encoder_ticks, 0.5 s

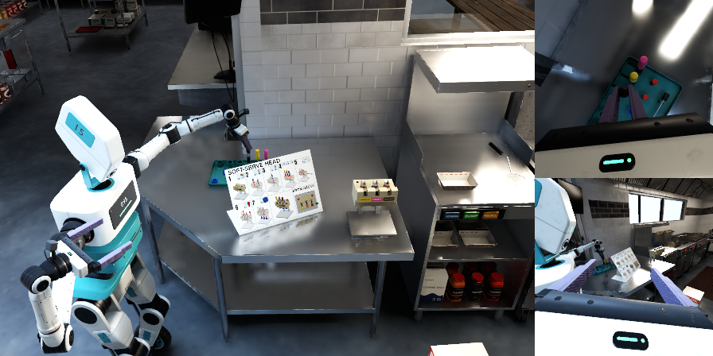R joints 20 53 57 122 -45 91 7, 274 -287 443, 43 90 -7, 87 -43 -23, 128. L joints 90 80 -77 49 74 -78 16, 436 791 144, 27 30 -92, 73 -68 0, 20. Torso joints 380. Base. Camera 1002 -1275 1397, -18 81 -56, 98 20 -4
2278,2649,2700,3438,1538,3087,2123,128,3077,2956,1176,2608,2893,1165,2229,20,380,0,0,2048

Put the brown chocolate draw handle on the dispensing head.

2278,2649,2700,3437,1538,3087,2123,128,3251,2970,1166,2750,2845,990,2250,0,380,0,0,2048
